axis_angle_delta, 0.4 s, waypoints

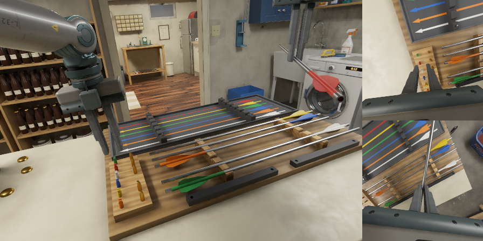R 501 -405 284, 0 0 -100, -77 -63 0, 8. L 671 52 113, -1 -9 -100, -32 -94 9, 24. Base. Camera 202 128 373, 78 -47 -42, -54 -84 -7

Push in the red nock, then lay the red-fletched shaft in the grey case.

right position: 0.0 0.4 0.0; rotation: 0.00 0.00 -1.00 41.6; gripper: 0.0
left position: 0.5 0.4 -5.4; rotation: 0.62 -0.07 0.78 8.3
base: 0.0 0.0 0.0
